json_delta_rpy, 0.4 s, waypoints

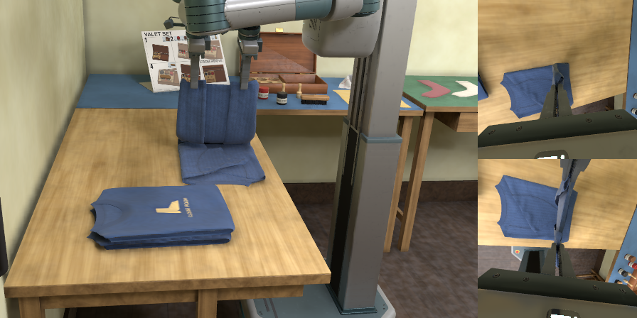R 321 -52 264, -1 -24 -97, -1 -97 24, 7. L 483 -55 264, 0 -24 -97, -1 -97 24, 5. Base. Camera 629 1707 710, -16 -92 -37, -99 15 5

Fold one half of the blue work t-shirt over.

{"right": {"position": {"x": -0.3, "y": 31.5, "z": -16.3}, "rotation": {"roll": 0.7, "pitch": 0.1, "yaw": 0.0}, "grip": 0.05}, "left": {"position": {"x": -1.1, "y": 33.2, "z": -16.1}, "rotation": {"roll": 0.6, "pitch": 0.0, "yaw": 0.0}, "grip": 0.00}, "base": {"forward": 0.0, "left": 0.3, "turn_left": 0.0}}
